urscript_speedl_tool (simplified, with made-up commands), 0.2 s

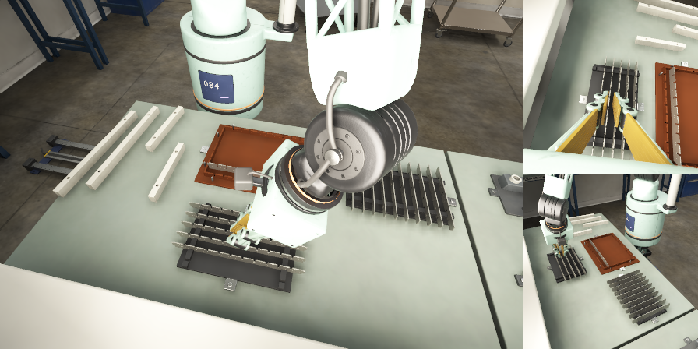R -32 495 228, -40 91 11, 21 -2 98, 13. Camera 581, 2 79 61, 100 -3 0

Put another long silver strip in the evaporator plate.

speedl(in_tool([-0.017, -0.091, 0.034, 0.00, 0.00, 0.00]), a=5)
rq_move(236)
